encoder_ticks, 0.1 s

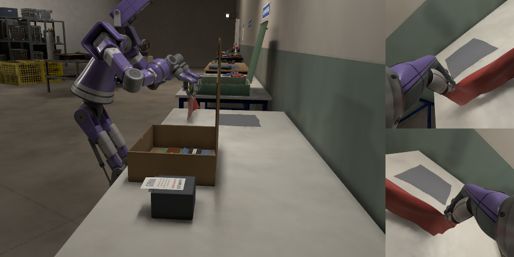R joints 67 38 -56 119 22 -89 62, 512 -110 955, 11 -1 -99, 99 -3 11, 0, tips 14 37 125, 22 48 125, 4 48 125, -13 47 122. L joints 48 23 -29 119 12 -92 34, 515 118 955, 11 0 -99, -99 3 -11, 0, tips 14 -38 125, 22 -49 125, 4 -50 126, -13 -47 121. Torso joints 467. Base. Camera 702 -1964 1251, -9 96 -25, 99 10 1
2814,2481,1407,3403,2293,1040,2754,0,14,37,125,22,48,125,4,48,125,-13,47,122,2598,2306,1717,3399,2181,999,2436,0,14,-38,125,22,-49,125,4,-50,126,-13,-47,121,467,0,0,2048

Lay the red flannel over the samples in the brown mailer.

2827,2487,1420,3433,2291,1024,2752,0,17,56,118,20,39,121,5,45,123,-13,47,122,2612,2305,1721,3428,2170,979,2441,0,17,-56,119,20,-39,121,4,-45,123,-13,-47,121,467,0,0,2048
